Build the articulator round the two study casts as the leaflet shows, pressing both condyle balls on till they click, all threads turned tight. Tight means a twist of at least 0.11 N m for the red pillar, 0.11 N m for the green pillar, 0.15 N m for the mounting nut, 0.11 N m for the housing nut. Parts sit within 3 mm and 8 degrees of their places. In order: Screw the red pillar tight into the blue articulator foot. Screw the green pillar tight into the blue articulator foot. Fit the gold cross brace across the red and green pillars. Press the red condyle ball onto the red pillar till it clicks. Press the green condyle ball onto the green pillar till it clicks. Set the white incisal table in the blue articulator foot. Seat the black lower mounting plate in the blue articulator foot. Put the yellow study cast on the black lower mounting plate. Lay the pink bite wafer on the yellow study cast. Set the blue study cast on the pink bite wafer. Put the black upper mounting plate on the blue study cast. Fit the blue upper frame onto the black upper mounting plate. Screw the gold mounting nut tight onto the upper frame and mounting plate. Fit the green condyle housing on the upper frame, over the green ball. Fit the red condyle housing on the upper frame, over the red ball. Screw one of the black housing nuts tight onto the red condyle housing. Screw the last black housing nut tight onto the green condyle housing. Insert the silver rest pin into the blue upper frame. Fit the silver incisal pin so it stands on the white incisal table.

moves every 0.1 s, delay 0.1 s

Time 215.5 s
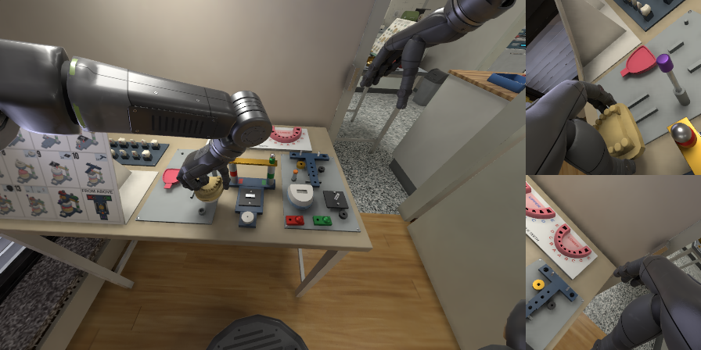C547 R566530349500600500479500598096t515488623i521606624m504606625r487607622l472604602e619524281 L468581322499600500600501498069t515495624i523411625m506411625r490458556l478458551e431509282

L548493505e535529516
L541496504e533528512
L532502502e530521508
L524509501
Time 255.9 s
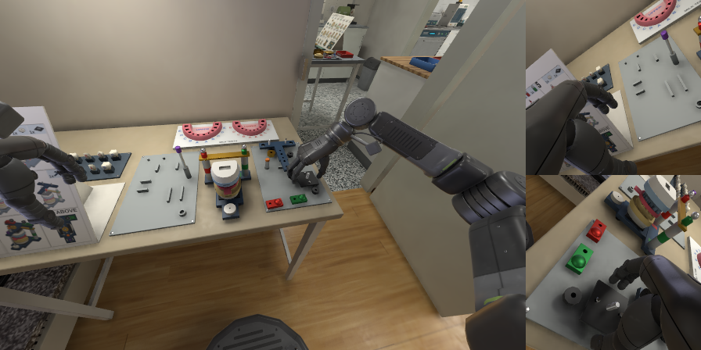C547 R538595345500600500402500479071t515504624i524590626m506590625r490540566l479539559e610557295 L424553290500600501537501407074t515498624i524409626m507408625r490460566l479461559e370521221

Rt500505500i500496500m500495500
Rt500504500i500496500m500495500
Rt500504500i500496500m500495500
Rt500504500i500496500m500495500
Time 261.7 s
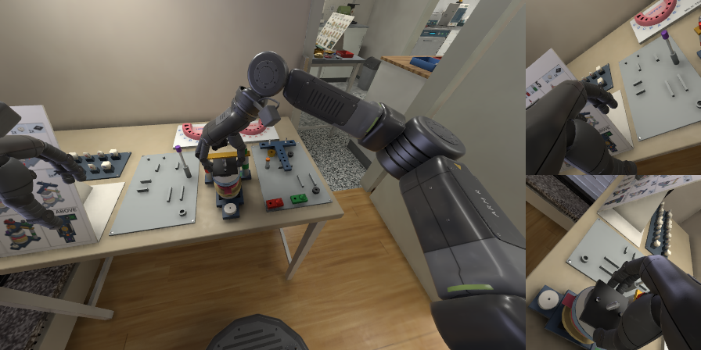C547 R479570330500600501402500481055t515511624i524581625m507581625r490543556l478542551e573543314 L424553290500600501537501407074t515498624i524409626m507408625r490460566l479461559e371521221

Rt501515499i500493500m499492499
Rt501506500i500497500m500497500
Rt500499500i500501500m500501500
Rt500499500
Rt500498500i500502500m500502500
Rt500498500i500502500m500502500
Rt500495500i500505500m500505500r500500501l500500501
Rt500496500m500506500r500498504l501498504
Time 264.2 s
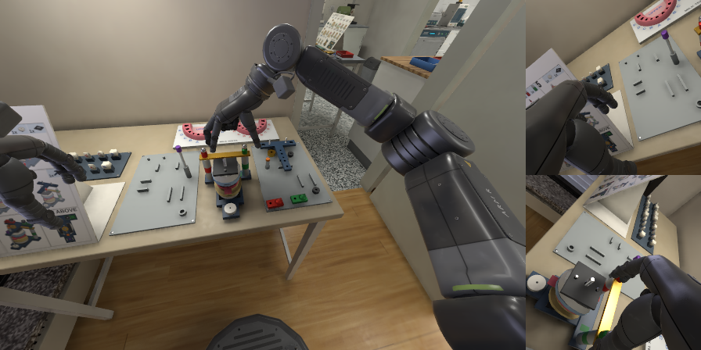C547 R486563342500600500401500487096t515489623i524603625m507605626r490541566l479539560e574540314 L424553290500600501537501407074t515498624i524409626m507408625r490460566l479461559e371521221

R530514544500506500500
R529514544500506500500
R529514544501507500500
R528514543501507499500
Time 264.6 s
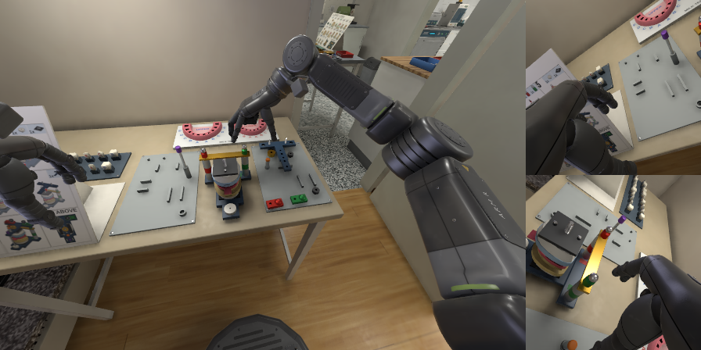C547 R497569360499600500400499495096t515488623i524605625m507606625r490541566l479539560e575543314 L424553290500600501537501407074t515498624i524409626m507408625r490460566l479461559e370521221

R528513542501506499500
R525513537500505500500
R520516530500505500500
R514518520501504500500
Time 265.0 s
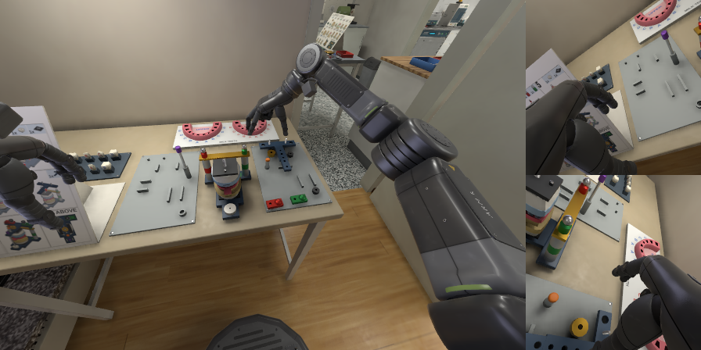C547 R507575377500600500400500504096t515488623i524605625m507606625r490541566l479539560e570544315 L424553290500600501537501407074t515498624i524409626m507408625r490460566l479461559e370521221

R507519510
R503515503e500505500
R501508500
hold
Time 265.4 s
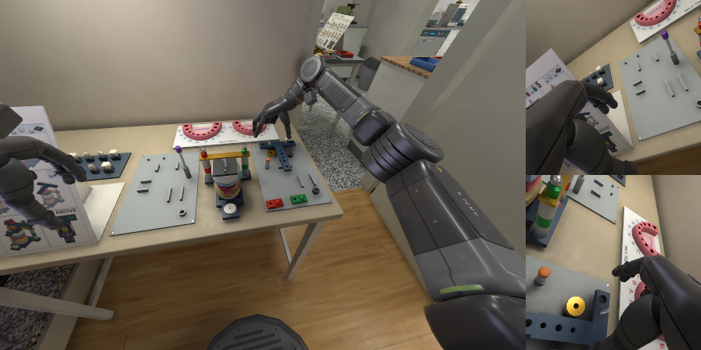C547 R511582382500600500400500507096t515488623i524605625m507606625r490541566l479539560e567546315 L424553290500600501537501407074t515498624i524409626m507408625r490460566l479461559e370521221

hold
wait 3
R500499498
hold
hold
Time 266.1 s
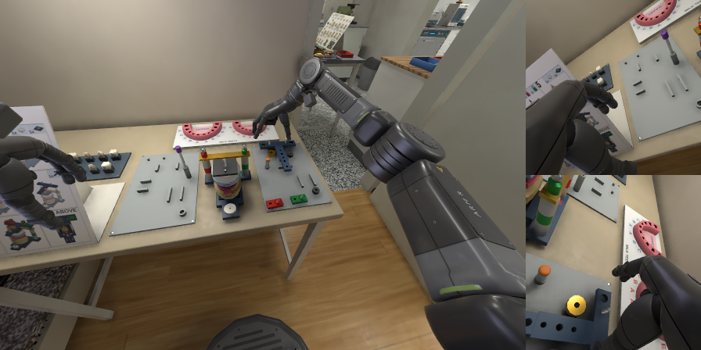C547 R511583382500600500400500507096t515488623i524605625m507606625r490541566l479539560e568546315 L424553290500600501537501407074t515498624i524409626m507408625r490460566l479461559e370521221

hold
R501507499
R501515499
R501521499
R501520499
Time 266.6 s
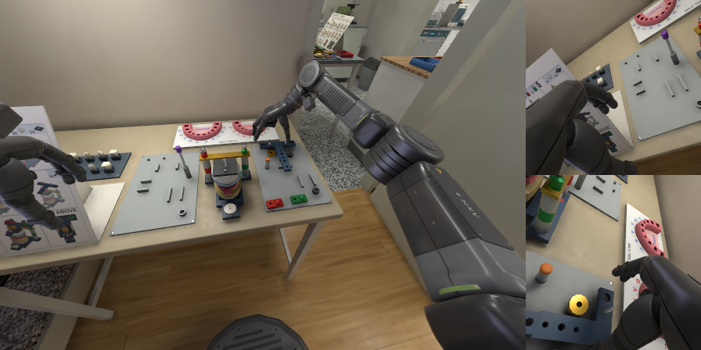C547 R511586382500600500400500507096t515488623i524605625m507606625r490541566l479539560e568548315 L424553290500600501537501407074t515498624i524409626m507408625r490460566l479461559e370521221

R501516499
R500512499
R500507499
hold
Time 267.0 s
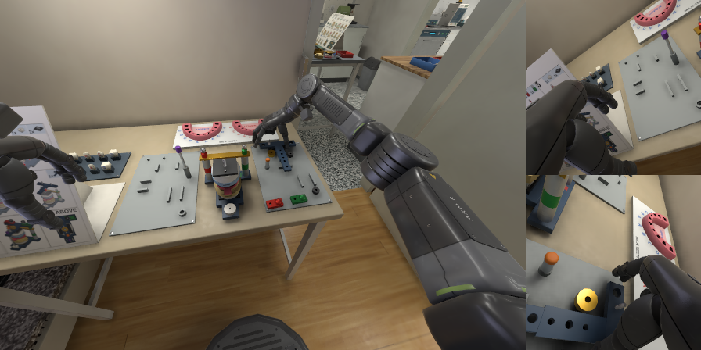C547 R511593382500600500400500507096t515488623i524605625m507606625r490541566l479539560e569552315 L424553290500600501537501407074t515498624i524409626m507408625r490460566l479461559e370521221

hold
Rt500507502i500497501m500498500
Rt500510501i500495501m500495500
hold
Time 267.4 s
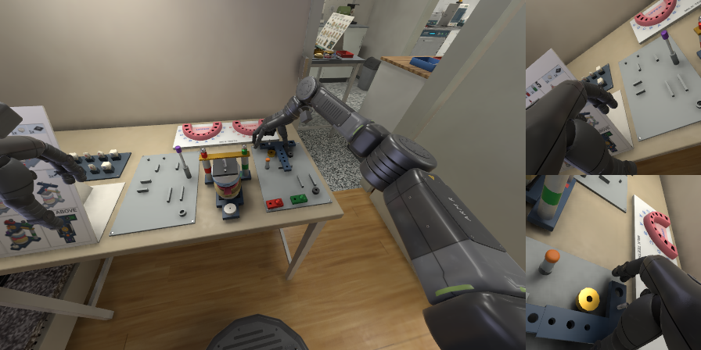C547 R511594382500600500400500507096t515491624i524604625m507605625r490541566l479539560e569552315 L424553290500600501537501407074t515498624i524409626m507408625r490460566l479461559e370521221

Rt499503500i500496500m500495500
Rt500497500i500496500m500495500
Ri500496500m499500500
Ri500496500m500501500
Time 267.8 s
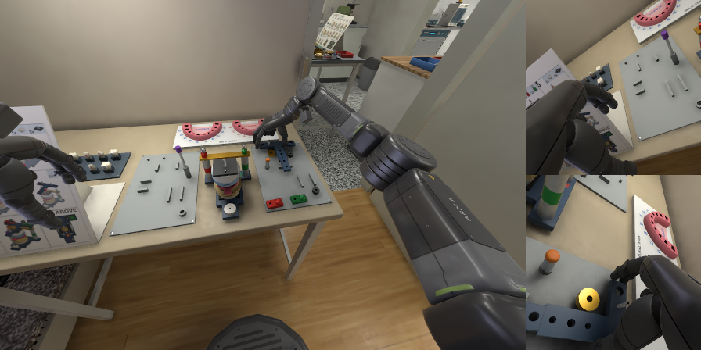C547 R511594382500600500400500507089t515494624i524597626m507600625r490541566l479539560e569552315 L424553290500600501537501407074t515498624i524409626m507408625r490460566l479461559e370521221

Ri500496500
Ri500496500m500501500
Rt500505501i500499500m500498500
Rt500515502i499495500m500493500r500500498l500501498
Rt500524502i499491501m500488500r500500497l501500497
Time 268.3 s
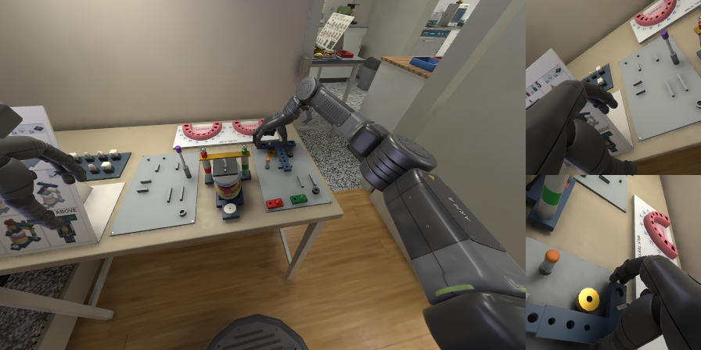C547 R511594382500600500400500507089t515493624i524593626m506602625r490541566l479539560e569552315 L424553290500600501537501407074t515498624i524409626m507408625r490460566l479461559e370521221

Rt501526501i499487501m500488500
Rt501525501i499485501m500487500r500500497l501501497
Rr500500497l501500497
hold
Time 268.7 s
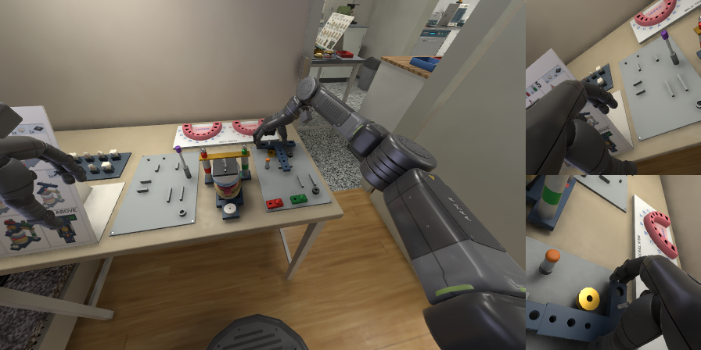C547 R511594382500600500400500507083t515498625i524594626m506599625r490541563l479539557e569552315 L424553290500600501537501407074t515498624i524409626m507408625r490460566l479461559e370521221

Rr500500497l500500498
hold
R501497499r499500497l500500498
R501493499
R501489499r500501498l500501498
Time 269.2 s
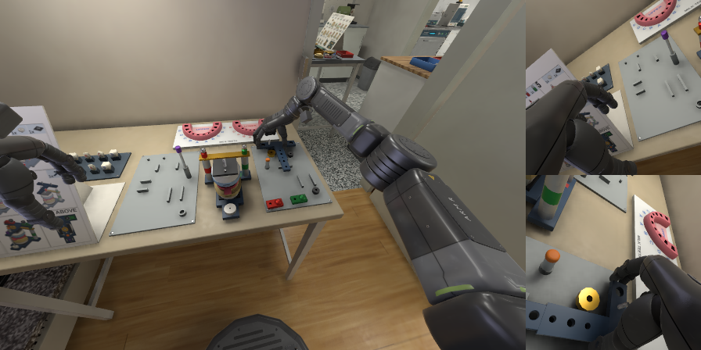C547 R511594382500600500400500507083t515498625i524593626m506598625r490540559l479540553e569552315 L424553290500600501537501407074t515498624i524409626m507408625r490460566l479461559e370521221

R501486499
R501487498
R500491499r499501499l500501499
hold
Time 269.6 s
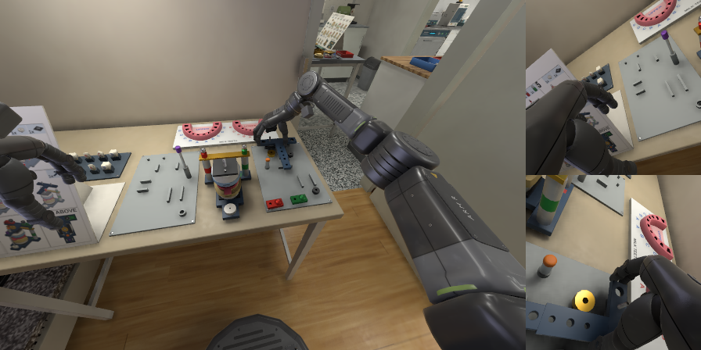C547 R511590382500600500400500507083t515498625i524593626m506598625r490541557l479541551e569551315 L424553290500600501537501407074t515498624i524409626m507408625r490460566l479461559e370521221

hold
Rm499488500r500501499
R501497498
R501490498
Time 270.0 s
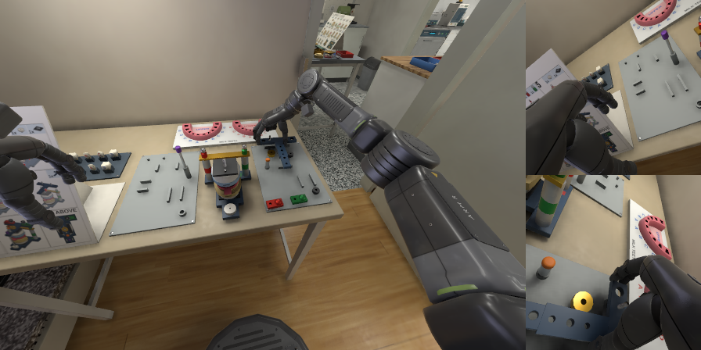C547 R511589382500600500400500507083t515498625i524593626m506598625r490542556l478541551e568550315 L424553290500600501537501407074t515498624i524409626m507408625r490460566l479461559e370521221

R501482498
R499472497
R495466494499500500500e495480501
R486463485
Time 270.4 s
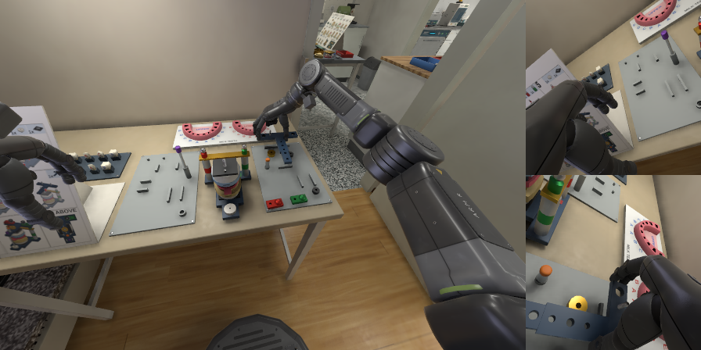C547 R510582382500600500400500507083t515498625i523593626m506598625r490543556l478541551e568548315 L424553290500600500537501407074t515498624i524409626m507408625r490460566l479461559e370521221

R478465476
R471469468
R468474465499500500500
R466476463
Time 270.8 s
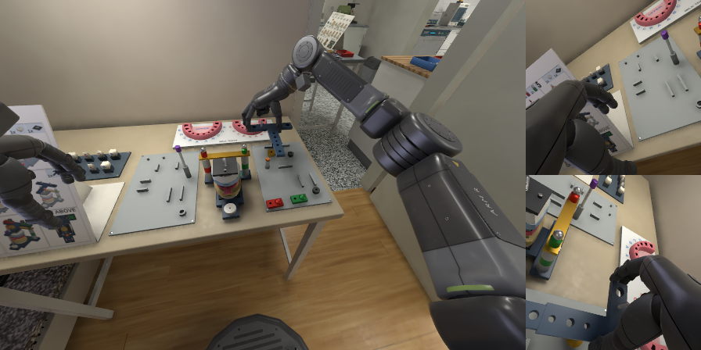C547 R501569372500600500400500507083t515498625i523593626m506598625r490543556l478541551e570541314 L424553290500600501537501407074t515498624i524409626m507408625r490460566l479461559e370521221

R465477463e496489499
R465477463499500500500e493487499
R465477462e491486499
R466479463
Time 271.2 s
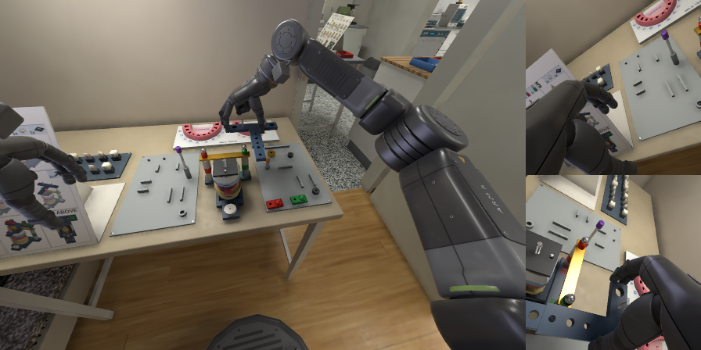C547 R487561358500600499400500507083t515498625i523593626m506598625r490543556l478541551e570538314 L424553290500600501537501407074t515498624i524409626m507408625r490460566l479461559e370521221

R468479466499499500500
R471483468
R474488471
R482500479
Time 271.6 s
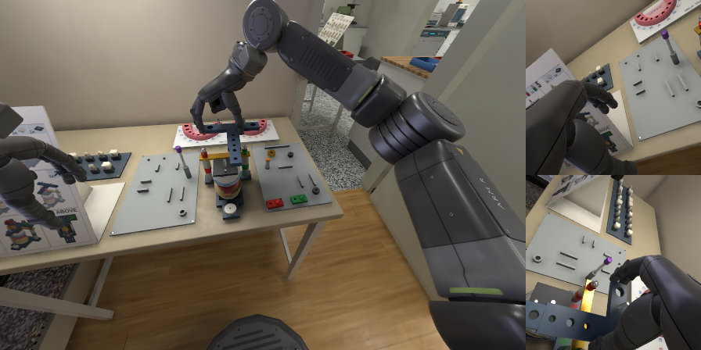C547 R474554344500600498400500506083t515498625i523593626m506598625r490543556l478541551e564533314 L424553290500600500537500407074t515498624i524409626m507408625r490460566l479461559e371521221

R489511486
R495516493499500500500
R499515497e501506501
R501507499
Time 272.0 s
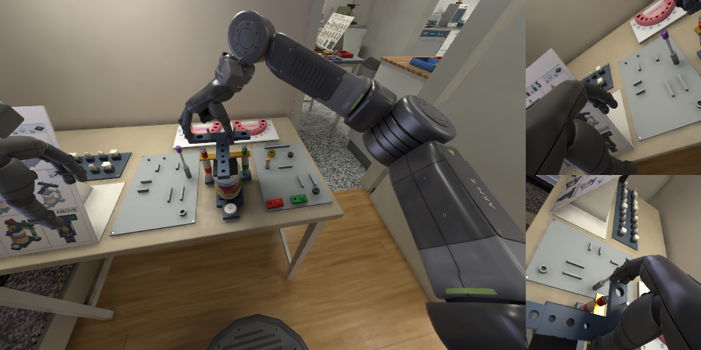C547 R470559340500600497400500507083t515498625i523593626m506598625r490543556l478541551e562534315 L424553290500600500537501407074t515498624i524409626m507408625r490460566l479461559e371521221

Rt499524500m500488500
hold
hold
hold
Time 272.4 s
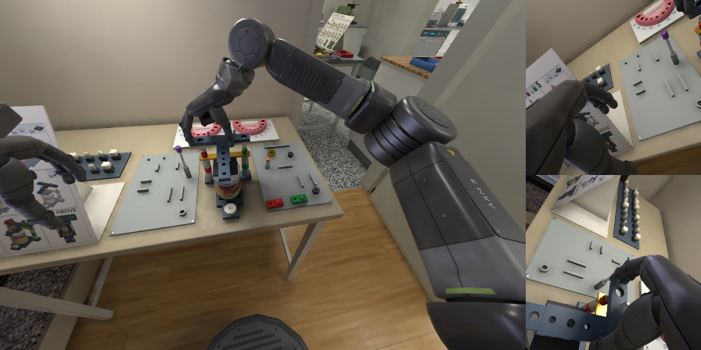C547 R470560339500600497400500507083t514498625i523593626m506598625r490543556l478541551e563535315 L424553290500600501537501407074t515498624i524409626m507408625r490460566l479461559e371521221

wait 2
R502499500
Rt502524501
hold
R501498499
hold
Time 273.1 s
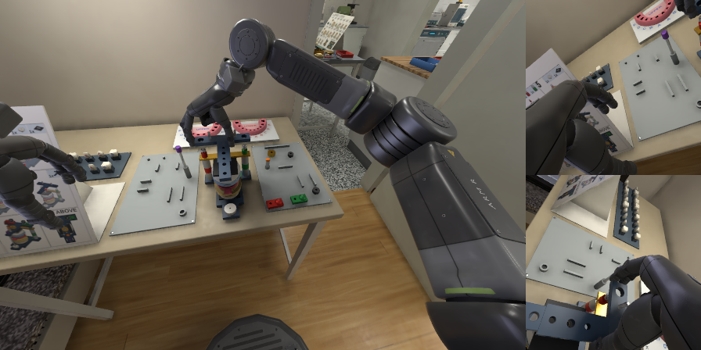C547 R470560340500600497400500506083t515498625i523593626m506598625r490543556l478541551e563535315 L424553290500600501537501407074t515498624i524409626m507408625r490460566l479461559e371521221

hold
R501499499
R501502499500500501500
R501504499
R501505499
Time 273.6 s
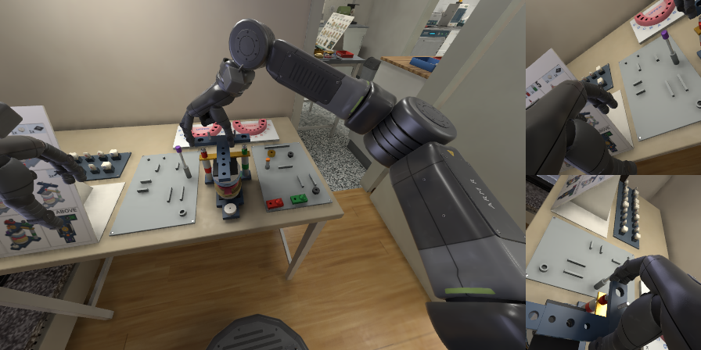C547 R470561340500600497400500506083t515498625i523593626m506598625r490543556l478541551e563535315 L424553290500600501537501407074t515498624i524409626m507408625r490460566l479461559e371521221

R501505499
R501505499
R502505499
R502504499
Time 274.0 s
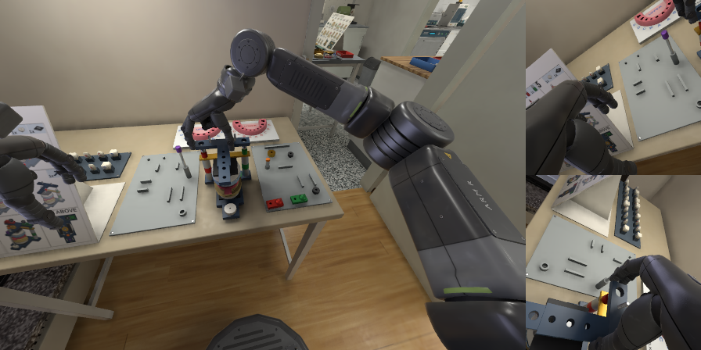C547 R470563340499600497400499506083t515498625i523593626m506598625r490543556l478541551e564537315 L424553290500600501537501407074t515498624i524409626m507408625r490460566l479461559e371521221

R502505499
R501505499
R501505499
R501504499
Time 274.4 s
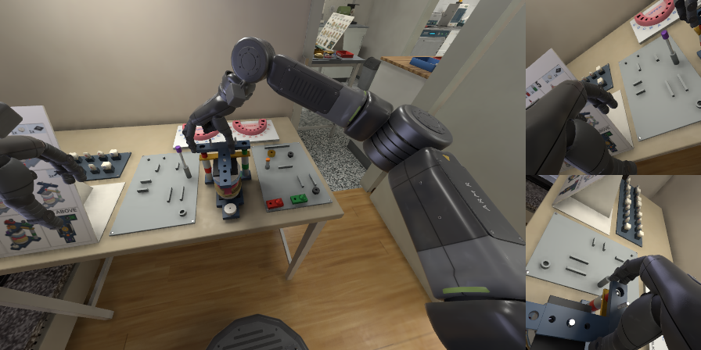C547 R470566340499600497400499507083t515498625i523593626m506598625r490543556l478541551e564538315 L424553290500600501537501407074t515498624i524409626m507408625r490460566l479461559e371521221

R501504499
R501503499
R502501499
hold
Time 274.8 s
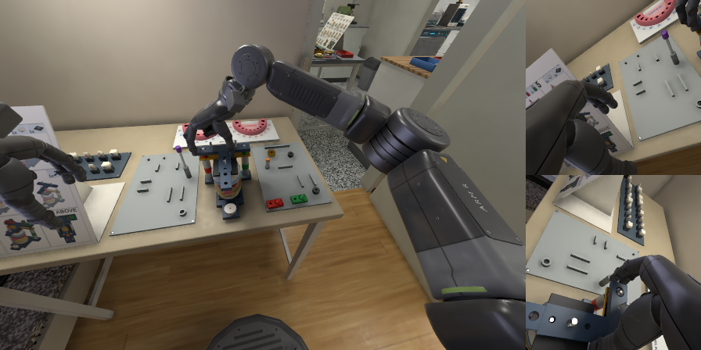C547 R470568340499600497400499506083t515498625i523593626m506598625r490543556l478541551e565540315 L424553290500600501537501407074t515498624i524409626m507408625r490460566l479461559e371521221

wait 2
R501500499t500512501i500493500m500494500
Rt500501500i500500501m500499500
Rt500499500i500501500m500501500
Rt500499500i500502500m500502500
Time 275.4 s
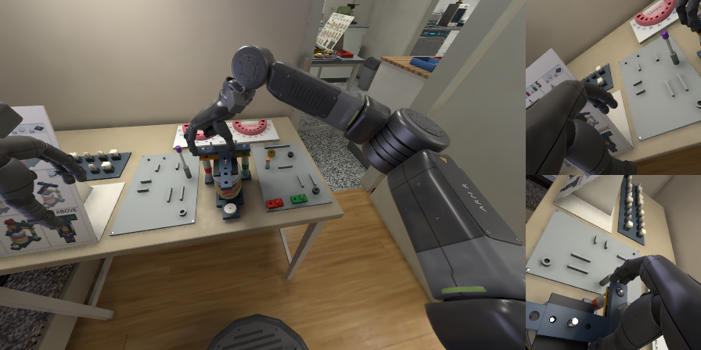C547 R470568340499600497400500506084t515497624i523594626m506598625r490543556l478541551e565540315 L424553290500600501537501407074t515498624i524409626m507408625r490460566l479461559e371521221

Rt500498500i500502499m500502500
Rt500498500i500503500m500503500
Rt501495499i500508500m500505500r500500503l500499503
Rm500503500r500499504
Rr500498507l501498506
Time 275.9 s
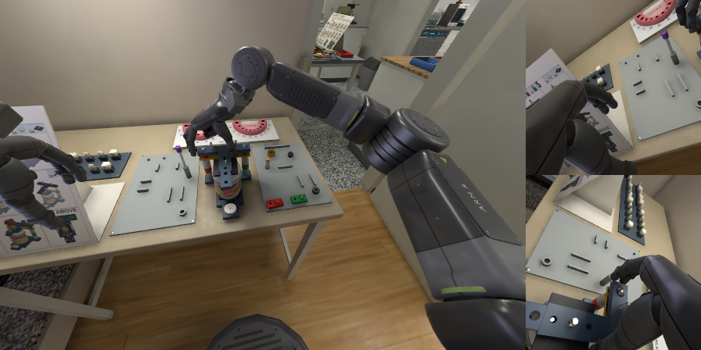C547 R470568340499600497400500506093t514493624i524599626m506602625r490543556l478541551e565540315 L424553290500600501537501407074t515498624i524409626m507408625r490460566l479461559e371521221

Ri500501500l500499503
Rr500500504
Rr500500502l500500502
Rr500500502
